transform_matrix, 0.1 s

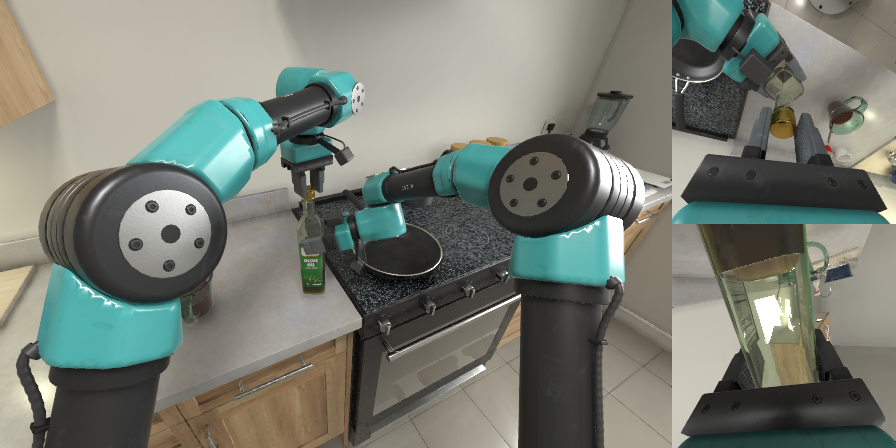R 621 -54 193, 18 95 -27, -98 19 4, 62. L 622 -58 330, -1 1 -100, -46 89 1, 31. Camera 58 -16 601, 82 -15 -55, -18 -98 0
right matrix: -0.091 -0.980 0.176 0.621 -0.257 0.193 0.947 -0.054 -0.962 0.041 -0.270 0.193; gripper: 0.062
left matrix: -0.889 -0.458 -0.005 0.622 -0.458 0.889 0.012 -0.058 -0.001 0.013 -1.000 0.330; gripper: 0.031

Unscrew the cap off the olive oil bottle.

right matrix: -0.057 -0.982 0.180 0.619 -0.249 0.189 0.950 -0.053 -0.967 0.009 -0.255 0.195; gripper: 0.052
left matrix: -0.598 -0.802 0.008 0.623 -0.802 0.598 0.001 -0.058 -0.005 -0.006 -1.000 0.331; gripper: 0.000
